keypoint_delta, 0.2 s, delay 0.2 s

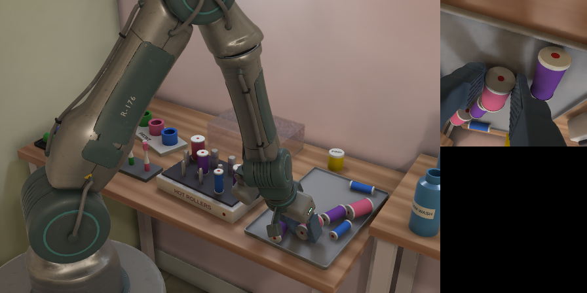R 157 754 937, 31 87 38, -77 0 63, 34. Base. Camera 780, -1 51 86, 100 2 0

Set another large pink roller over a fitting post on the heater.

R498470502493500506508500494 B500500500
